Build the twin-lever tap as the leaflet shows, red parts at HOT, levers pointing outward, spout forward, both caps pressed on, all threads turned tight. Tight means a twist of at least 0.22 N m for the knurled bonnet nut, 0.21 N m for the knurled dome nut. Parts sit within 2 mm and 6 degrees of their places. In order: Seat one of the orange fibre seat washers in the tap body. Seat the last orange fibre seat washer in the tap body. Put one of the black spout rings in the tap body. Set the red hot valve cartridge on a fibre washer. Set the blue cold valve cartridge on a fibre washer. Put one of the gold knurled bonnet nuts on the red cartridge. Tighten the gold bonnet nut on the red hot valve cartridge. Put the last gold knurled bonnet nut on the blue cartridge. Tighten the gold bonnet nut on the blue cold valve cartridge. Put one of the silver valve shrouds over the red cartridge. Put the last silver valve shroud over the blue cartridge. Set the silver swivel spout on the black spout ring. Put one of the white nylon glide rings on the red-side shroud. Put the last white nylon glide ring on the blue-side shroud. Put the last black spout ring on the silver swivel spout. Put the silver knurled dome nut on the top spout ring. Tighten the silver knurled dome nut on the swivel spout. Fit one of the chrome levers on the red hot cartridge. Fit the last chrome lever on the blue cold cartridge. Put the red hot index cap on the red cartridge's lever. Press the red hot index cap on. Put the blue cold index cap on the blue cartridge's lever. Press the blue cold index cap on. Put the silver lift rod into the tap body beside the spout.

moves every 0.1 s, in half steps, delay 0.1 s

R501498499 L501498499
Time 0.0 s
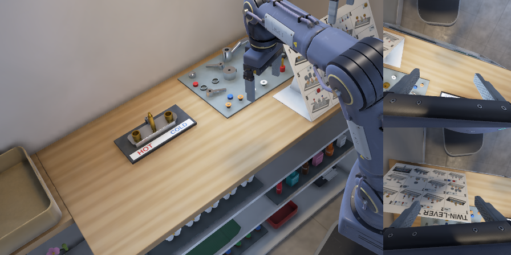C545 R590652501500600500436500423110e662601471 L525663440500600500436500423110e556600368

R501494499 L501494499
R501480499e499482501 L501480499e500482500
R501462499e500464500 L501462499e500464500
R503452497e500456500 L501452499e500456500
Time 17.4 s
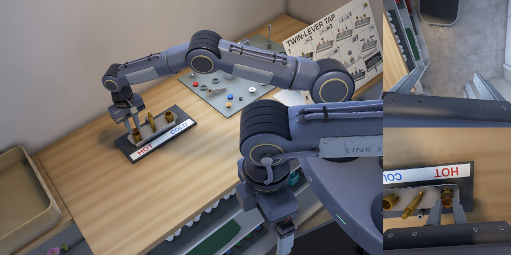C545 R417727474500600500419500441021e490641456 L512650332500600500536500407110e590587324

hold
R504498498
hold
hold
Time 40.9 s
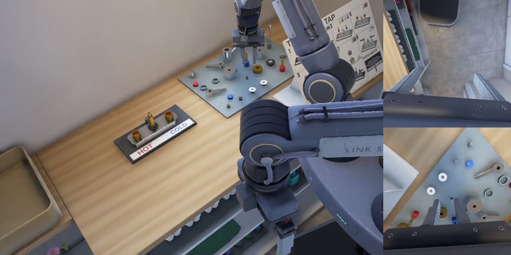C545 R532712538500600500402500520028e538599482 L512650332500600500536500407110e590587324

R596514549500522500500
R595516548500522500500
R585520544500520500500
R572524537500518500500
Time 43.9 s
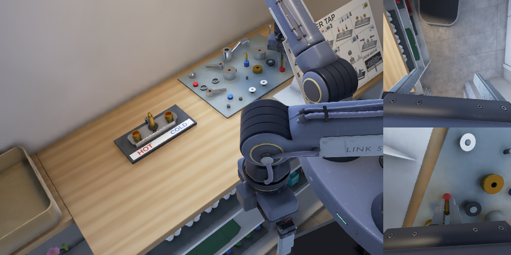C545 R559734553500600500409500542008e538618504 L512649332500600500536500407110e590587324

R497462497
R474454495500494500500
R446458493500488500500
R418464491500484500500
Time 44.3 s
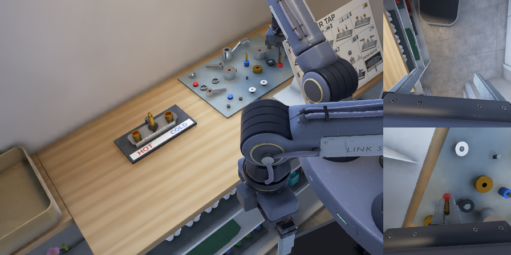C545 R553726552500600500407500538008e537613498 L512649332500600500536500407110e590587324

R402474487500482500500
R393480485500480500500
R393482482500482500500
R393484479501482501500
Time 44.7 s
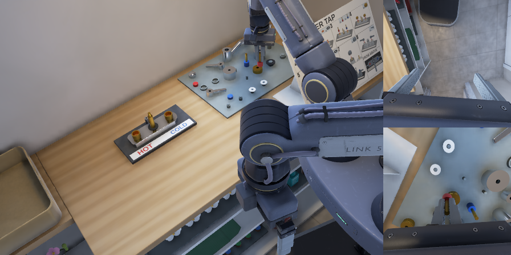C545 R530721549501600500403501525008e531610491 L512649332500600500536500407110e590587324

R396486476501480501500
R396486473500480500500
R396486473499482501500
R396488471499480501500
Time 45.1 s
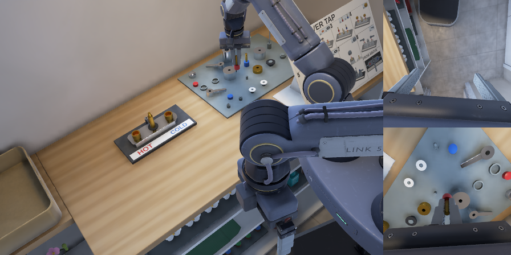C545 R504718543500600500400500509008e524610486 L512650332500600500536500407110e590587324

R399490468500480500500
R396490465501480501500
R400490463501482501500
R400490458499482501500
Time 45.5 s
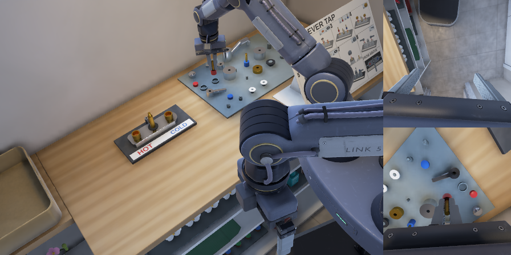C545 R484717537500600500400500496008e517613481 L512650332500600500536500407110e590587324

R403490458499482501500
R401490453500480500500
R402492449500480500500
R408494446501480501500
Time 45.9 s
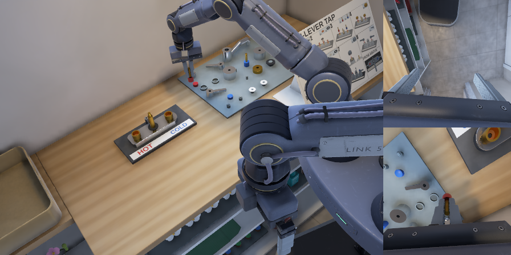C545 R462715527501600500402501482008e509618477 L512650332500600500536500407110e590587324

R411494443500482503500
R410494438499482501500
R413494435500480500500
R417496430501480501500
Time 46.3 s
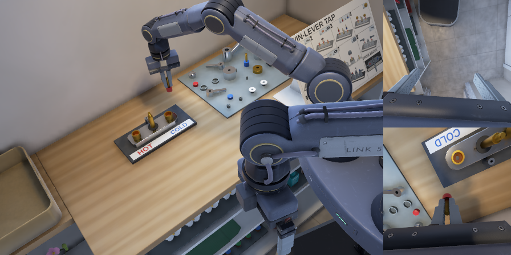C545 R440715512500600500406500466008e502626472 L512649332500600500536500407110e590587324

R421496423501480501500
R430498420500482500500
R435502414499482501500
R442504407499480501500
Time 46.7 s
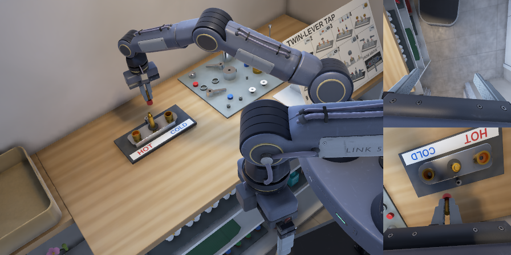C545 R425715494500600500412500453008e495634465 L512650332500600500536500407110e590587324

R452506408500482500500
R466512413500484500500
R479518423500486500500
R490520444499488501500
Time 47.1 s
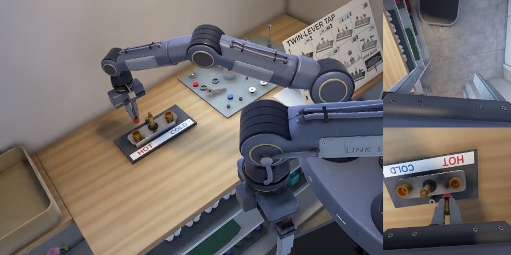C545 R418719477500600500418500443008e491639457 L512650332500600500536500407110e590587324

R498520465499492501500
R502512486
hold
R503498500
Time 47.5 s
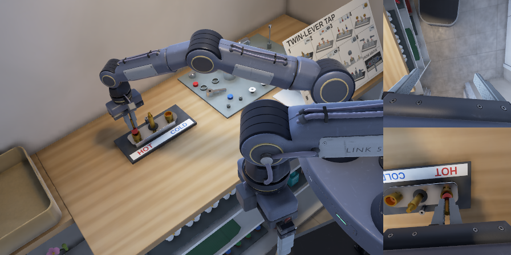C545 R417721474500600499419500441008e490639454 L512649332500600500536500407110e590587324

hold
R503500500
R503508500
R503516500
R503518500
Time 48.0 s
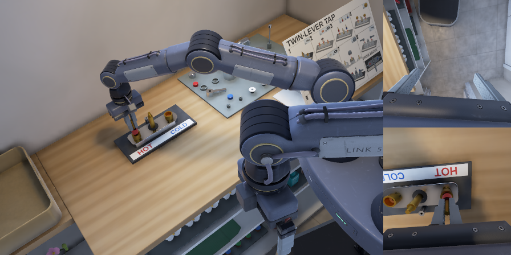C545 R417724474500600500419500441008e490640455 L512649332500600500536500407110e590587324

R503518500
R503520500
R503520500
R503514500
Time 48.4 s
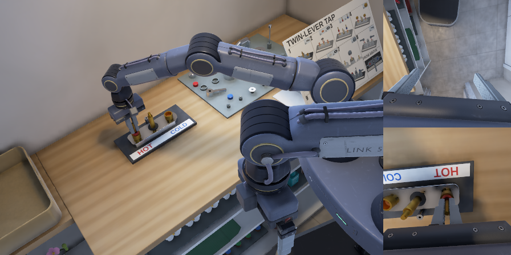C545 R417727474500600500419500441008e489642455 L512650332500600500536500407110e590587324

hold
hold
R503508500500500500512
hold
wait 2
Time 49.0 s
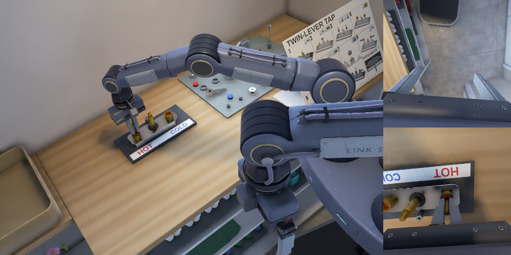C545 R417727474500600500419500441013e489643455 L512650332500600500536500407110e590587324

hold
R503504500
R503496500
R503480500
R503454500501500501508
